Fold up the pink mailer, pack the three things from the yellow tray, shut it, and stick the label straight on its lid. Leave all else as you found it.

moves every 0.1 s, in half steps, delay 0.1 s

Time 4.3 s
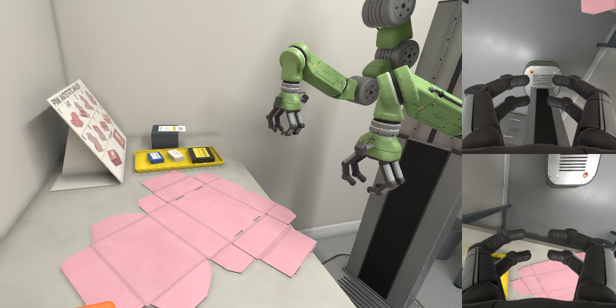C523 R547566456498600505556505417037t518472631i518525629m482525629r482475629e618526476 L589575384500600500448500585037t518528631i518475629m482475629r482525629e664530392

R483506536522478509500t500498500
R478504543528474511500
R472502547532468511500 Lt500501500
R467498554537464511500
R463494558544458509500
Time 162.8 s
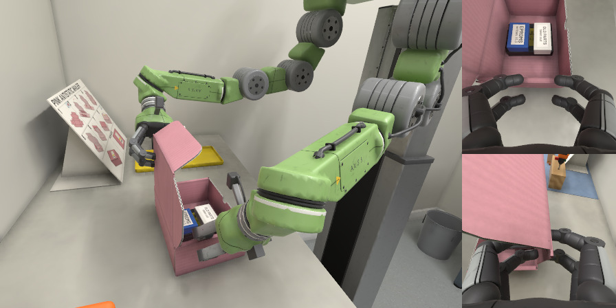C523 R459564377523564427410486459008t519489626i518513627m482509628r482492630e515524454 L500586342474578556591501541043t519529630i518470630m482471631r482529631e571519359

Rt500483504i500516503m500520502r500478501 Li500503502
Ri500513502m500518502r500478501
Rt500494501i500506501m500509501r500489500 Lt499499501
Rt500497501m500503500r500497500
R504500502t500498501
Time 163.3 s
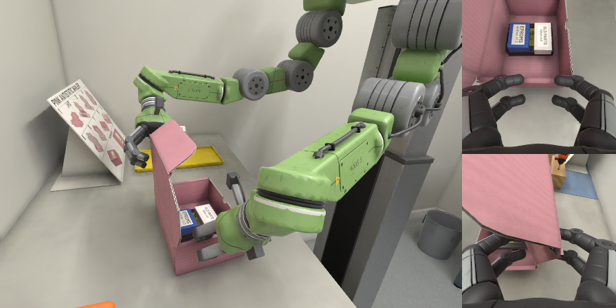C523 R459564377523564426410485459044t519470631i518529631m482530631r482469630e515524454 L500586342473578556591501541042t518529630i518471630m482471631r482529631e571519359

R503500508t500499500r500502500 Lt500500502
R503500514
R500500518t499501499
R498500522
R493500525t500502499
